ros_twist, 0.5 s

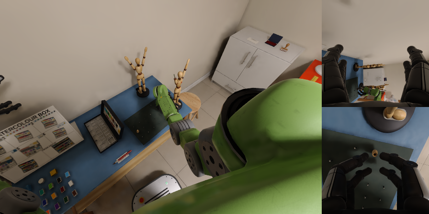R 556 -329 797, 7 -16 -99, -90 -44 0, 21, tips 18 -20 146, 18 16 146, -18 16 146, -18 -16 146. L 695 330 1247, 80 -58 -19, -3 -35 94, 126, tips 19 74 147, 18 -74 146, -18 -74 147, -18 74 147. Base. Head -30 56. Camera 96 -35 1639, 48 -28 -83, -50 -87 0

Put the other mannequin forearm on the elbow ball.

right_twist: {linear: {x: 0.000, y: -0.001, z: -0.046}, angular: {x: 0.00, y: 0.00, z: 0.00}}
right_gripper: {position: 0.021}
right_thumb: {thumb_x: 0.000, thumb_y: 0.008, thumb_z: -0.002}
right_index: {index_x: 0.000, index_y: 0.001, index_z: 0.000}
right_middle: {middle_x: 0.000, middle_y: 0.001, middle_z: 0.000}
right_ring: {ring_x: 0.000, ring_y: -0.001, ring_z: 0.000}
left_twist: {linear: {x: 0.000, y: 0.000, z: 0.000}, angular: {x: 0.00, y: 0.00, z: 0.00}}
left_gripper: {position: 0.126}
left_thumb: {thumb_x: 0.000, thumb_y: 0.000, thumb_z: 0.000}
left_index: {index_x: 0.000, index_y: 0.000, index_z: 0.000}
left_middle: {middle_x: 0.000, middle_y: 0.000, middle_z: 0.000}
left_ring: {ring_x: 0.000, ring_y: 0.000, ring_z: 0.000}
cmd_vel: {linear: {x: 0.000, y: 0.000}, angular: {z: 0.000}}
head: {pan: 0.00, tilt: 0.00}
